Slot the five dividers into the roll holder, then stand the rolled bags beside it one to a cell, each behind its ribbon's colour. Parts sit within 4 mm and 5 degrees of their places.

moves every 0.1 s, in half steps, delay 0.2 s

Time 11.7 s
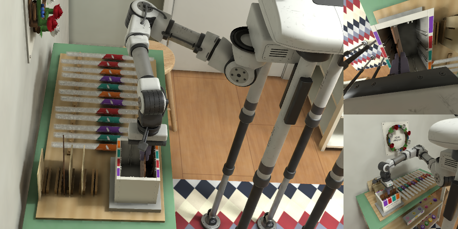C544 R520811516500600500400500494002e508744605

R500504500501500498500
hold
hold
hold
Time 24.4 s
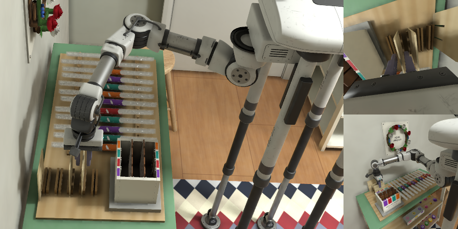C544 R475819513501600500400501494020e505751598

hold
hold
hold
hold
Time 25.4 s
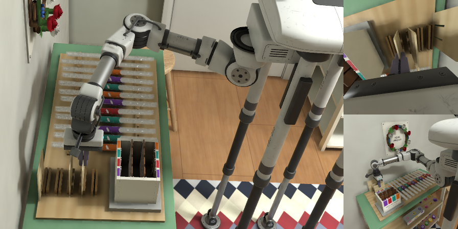C544 R475819513500600500400500494002e505751597

R500430500
R500402500
R500388500
R501380498
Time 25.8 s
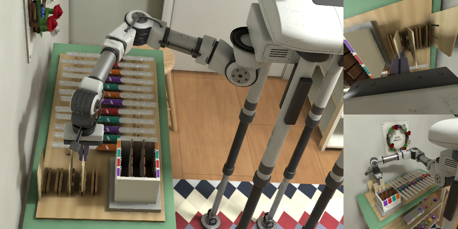C544 R475813513500600500400500494002e506747598

R504386497500502500500
R510408498500510500500
R517432497500520500500
R526462497500530500500
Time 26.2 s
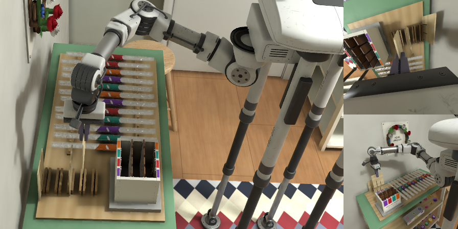C544 R475788513500600500400500495002e508736597

R534484494500536500500
R537498493500540500500
R539502493500542500500
R538502494500542500500e504492506
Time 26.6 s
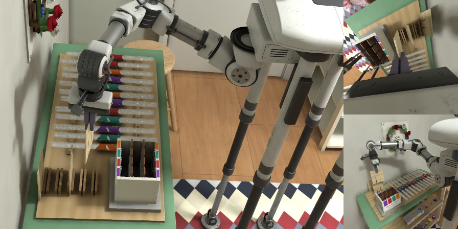C544 R480779512500600500401500513002e510730597

R538502494500542500500e505492504
R539502493499542497500e502498505
R539502493501542498500e496510503
R539502493500542500500e496510503
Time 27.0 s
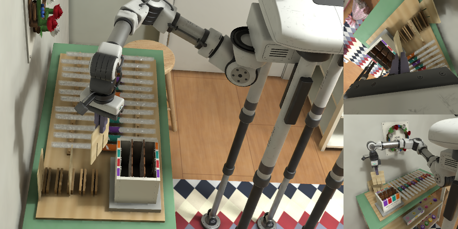C544 R487779511500600500409500541002e511728598

R539502493500542500500e502498501
R539500493500542500500e502496501
R539500493501542498500e496512500
R539502493500542500500e495512497
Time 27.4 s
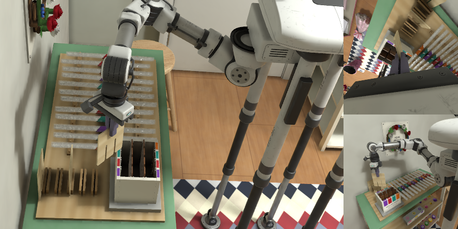C544 R495780509500600500425500566002e511728598

R538504494500544500500
R541500493500542500500
R541500493501542498500e500498496
R539502493500542500500e494512495
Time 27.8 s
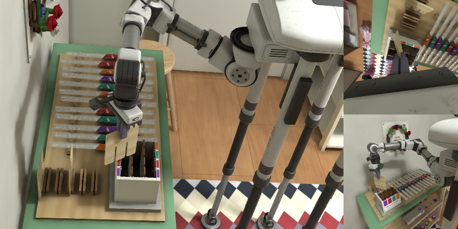C544 R503780508500600500447500585002e511729598

R537504493500542500500e495508496
R534502494500540500500e503492495
R532500494501536498500e504486495
R525500494501526498500e500496496
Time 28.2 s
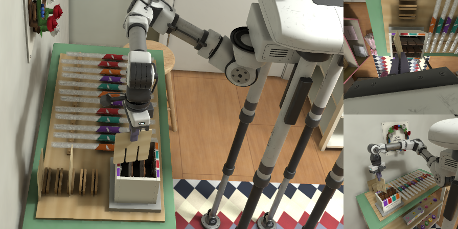C544 R510780507501600500470500595002e510729597

R516500499500516500500e497506496
R507500499500508500500e496510500
hold
R500500500
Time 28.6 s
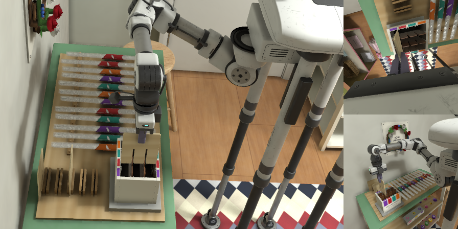C544 R516780506501600500493500600002e510728596

hold
hold
hold
hold
R500504500
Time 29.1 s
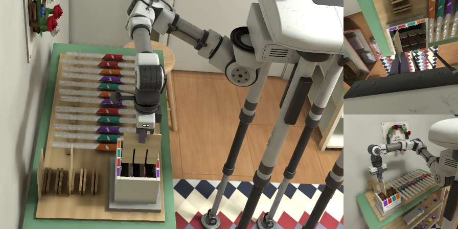C544 R516780506501600500494500600002e510729596

R500510500
R500520500
R500528500
R500536500
R500546500
